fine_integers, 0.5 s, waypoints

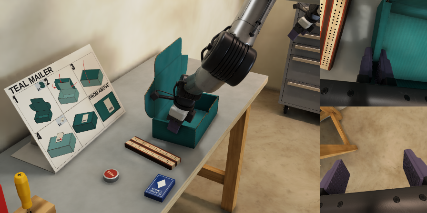R 102 -584 151, 47 -14 -87, -27 -96 1, 94. L 288 369 67, 29 3 -96, 9 -100 0, 9. Base. Camera -205 1327 778, 43 -75 -50, -86 -50 1
10181,-58442,15137,29376,-3971,7602,9400,28825,36872,6712,-30918,-1404,-4617,895,0,0,0

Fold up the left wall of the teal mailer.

10179,-58455,15139,29376,-3970,7596,9400,23823,35056,6709,-29714,-6683,-4455,33,-5,-8,1
